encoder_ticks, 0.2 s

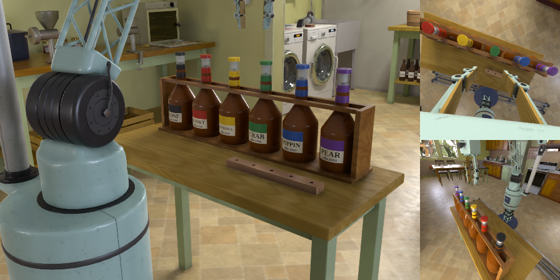R joints -13 29 79 0 72 3, 824 186 483, 0 0 -100, 18 -98 0, 80. Torso joints 148. Camera -403 -779 586, 68 66 -32, 69 -73 -3
1899,2378,2944,2049,2870,2080,80,148

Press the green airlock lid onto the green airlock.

done
